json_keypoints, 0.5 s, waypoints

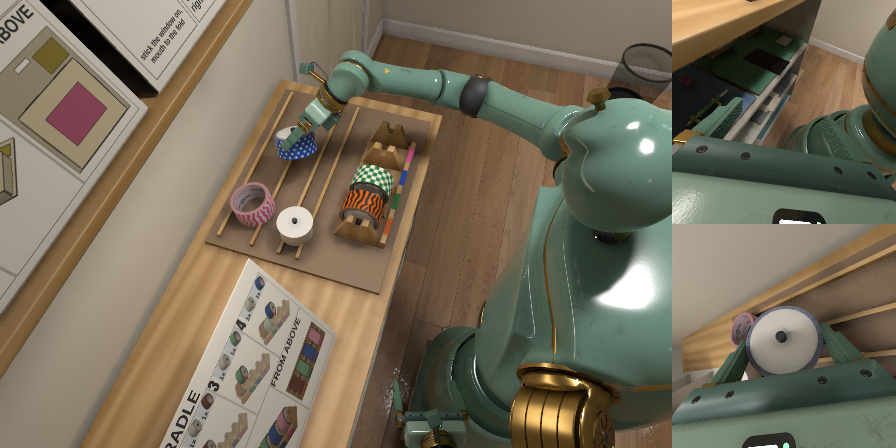R 665 -237 980, 55 37 -75, 4 -90 -42, 93. L 218 160 796, 34 -81 -47, -93 -37 -4, 110. Camera 306 414 1823, 19 -47 -86, -94 -35 -1
{"right": {"points": [599.4, -281.7, 1069.4, 663.1, -185.7, 1003.7, 667.5, -288.0, 955.7]}, "left": {"points": [176.3, 257.2, 852.6, 157.4, 135.8, 793.2, 278.0, 183.9, 798.7]}}

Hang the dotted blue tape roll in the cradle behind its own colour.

{"right": {"points": [549.3, -315.1, 1105.5, 621.3, -226.7, 1041.7, 574.4, -294.0, 979.1]}, "left": {"points": [176.1, 257.2, 852.6, 157.2, 135.8, 793.2, 277.9, 183.9, 798.8]}}
